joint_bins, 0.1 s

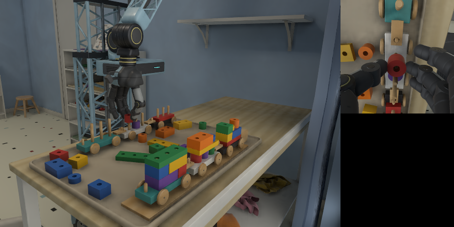R joints 4 42 -49 122 51 40 94, 442 -375 102, -1 0 -100, -100 6 1, 26, tips 0 -27 176, 30 34 178, 0 22 179, -30 34 178. Torso joints 485. Base. Camera 1096 -1063 357, -54 80 -26, 82 57 2

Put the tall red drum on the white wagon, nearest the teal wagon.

131 130 131 128 131 126 125 19 128 128 128 128 128 128 128 128 128 128 128 128 128 128 128 128
